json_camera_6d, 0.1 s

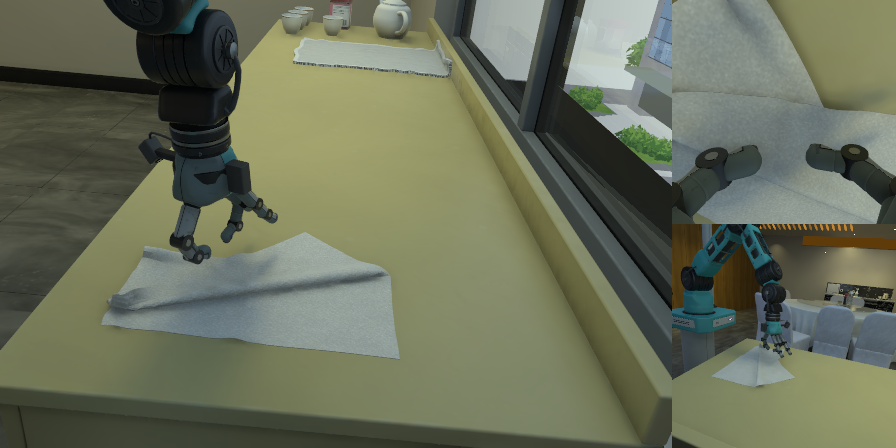R -135 28 697, 2 86 51, 50 -45 74, 24, tips 0 -20 108, 19 86 108, 0 19 109, -19 82 112. Camera 385, 8 -89 -45
{"arm": {"position": [-0.135, 0.028, 0.697], "rotation": [-0.868, -0.238, 0.436, 0.497, -0.447, 0.744], "gripper": 0.024, "thumb": [0.000, -0.020, 0.108], "index": [0.019, 0.086, 0.108], "middle": [0.000, 0.019, 0.109], "ring": [-0.019, 0.082, 0.112]}}

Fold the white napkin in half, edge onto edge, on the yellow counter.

{"arm": {"position": [-0.101, 0.014, 0.731], "rotation": [-0.932, -0.186, 0.312, 0.363, -0.456, 0.812], "gripper": 0.024, "thumb": [0.000, -0.020, 0.108], "index": [0.019, 0.087, 0.108], "middle": [0.000, 0.019, 0.109], "ring": [-0.019, 0.085, 0.109]}}
